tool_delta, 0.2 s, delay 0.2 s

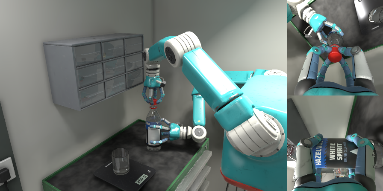R 39 541 1004, -97 0 23, -16 72 -68, 94, tips 0 -49 125, 45 0 123, 0 59 126, -56 0 126. L 35 388 1002, 0 100 -1, -28 0 -96, 27, tips 0 20 122, 20 0 122, 0 -21 122, -20 0 122. Camera 639, -1 34 94, 100 2 0

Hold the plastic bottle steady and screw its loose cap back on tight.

R501500500500500500485t501514499i465498491m507473501r529498499 L500500503500500500485t500472481i461500469m500540468r539500469
